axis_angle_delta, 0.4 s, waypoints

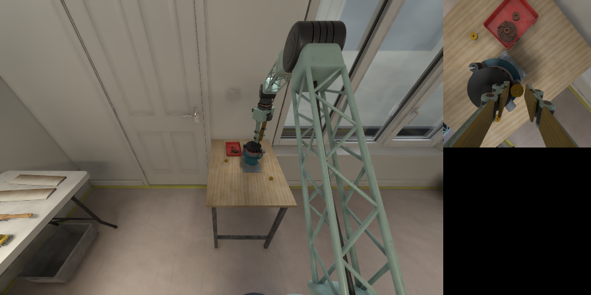R 965 -60 217, 0 0 -100, 63 -78 0, 37. Base. Camera 66 210 830, 79 0 -61, 0 -100 0

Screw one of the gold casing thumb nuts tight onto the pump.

position: 0.0 0.0 0.0; rotation: 0.00 0.00 1.00 38.6
base: 0.0 0.0 0.0
